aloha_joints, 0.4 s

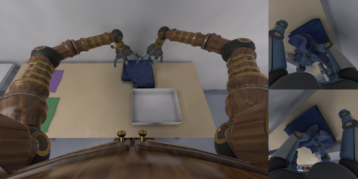R joints 37 79 -104 79 91 -65 -150, 771 -163 959, 0 22 -98, -98 -18 -4, 3, tips 0 -13 178, 115 0 177, 0 10 174, -116 0 177. L joints 27 73 -97 80 77 -68 -115, 773 38 960, 8 -19 -98, 98 19 4, 3, tips 0 10 176, 115 0 177, 0 -12 176, -115 0 177. Torso joints 479. Base. Camera 104 -3 1704, 46 -1 -89, -3 -100 0
[0.480, 1.278, -1.700, 1.397, 1.342, -1.191, -2.002, 0.01, 0.000, 0.010, 0.176, 0.115, 0.000, 0.177, 0.000, -0.012, 0.176, -0.115, 0.000, 0.177, 0.643, 1.376, -1.822, 1.371, 1.590, -1.140, -2.609, 0.02, 0.000, -0.013, 0.178, 0.115, 0.000, 0.177, 0.000, 0.010, 0.174, -0.116, 0.000, 0.177, 0.479, 0.000, 0.000, 0.000]

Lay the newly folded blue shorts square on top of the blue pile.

[0.446, 1.256, -1.708, 1.332, 1.290, -1.141, -2.009, 0.00, 0.000, -0.013, 0.159, 0.116, 0.000, 0.176, 0.000, 0.022, 0.149, -0.115, 0.000, 0.177, 0.624, 1.352, -1.838, 1.309, 1.566, -1.080, -2.641, 0.00, 0.000, 0.014, 0.159, 0.116, 0.000, 0.177, 0.000, -0.021, 0.150, -0.116, 0.000, 0.177, 0.480, 0.000, 0.000, 0.000]
